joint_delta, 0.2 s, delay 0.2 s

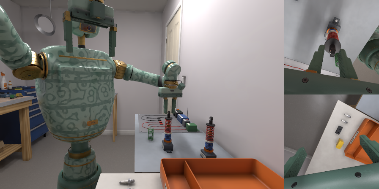R joints 134 32 -102 87 -102 127 -163, 451 -169 1304, 0 0 -100, 11 99 0, 110. L joints 69 52 -57 112 131 -136 -110, 435 264 1060, 0 0 -100, -58 -82 0, 29. Torso joints 387. Base. Camera 856 -404 1242, -67 73 -13, 73 68 3

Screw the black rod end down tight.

R500500500500500500500500 L558519422502477573851500 B500500500
